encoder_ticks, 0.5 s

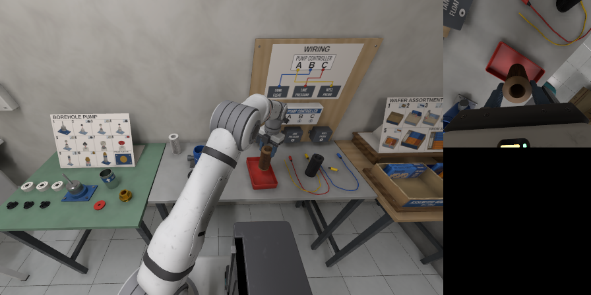R joints 124 47 69 0 64 -165, -312 -555 176, 0 0 -100, -66 75 0, 55. Torso joints 509. Base. Head -91 41. Camera -79 66 749, -2 -75 -66, -100 2 0
3456,2582,2830,2047,2781,172,55,509,0,0,2048,1011,2517

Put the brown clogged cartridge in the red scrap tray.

3457,2620,2855,2048,2718,172,45,509,0,0,2048,1011,2517
